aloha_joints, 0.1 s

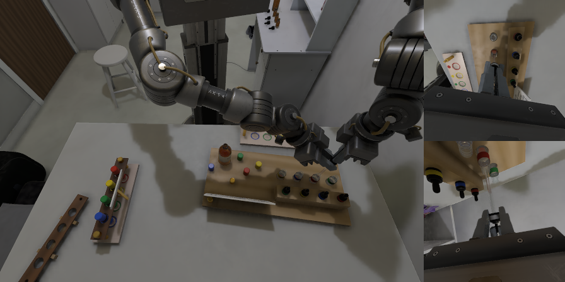R joints 66 -3 -95 65 -13 -22 79, 635 198 149, 52 67 -53, -79 61 0, 20. L joints 99 12 -126 66 -62 21 18, 637 201 182, 0 0 -100, 79 -61 0, 4. Torso joints 790. Base. Camera 799 -193 666, -53 13 -84, 25 97 -1
[1.724, 0.214, -2.197, 1.148, -1.077, 0.371, 0.318, 0.04, 1.147, -0.046, -1.663, 1.136, -0.229, -0.383, 1.383, 0.18, 0.790, 0.000, 0.000, 0.000]

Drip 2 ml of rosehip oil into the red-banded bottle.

[1.723, 0.214, -2.196, 1.147, -1.077, 0.371, 0.321, 0.00, 1.147, -0.047, -1.663, 1.136, -0.228, -0.388, 1.383, 0.00, 0.790, 0.000, 0.000, 0.000]
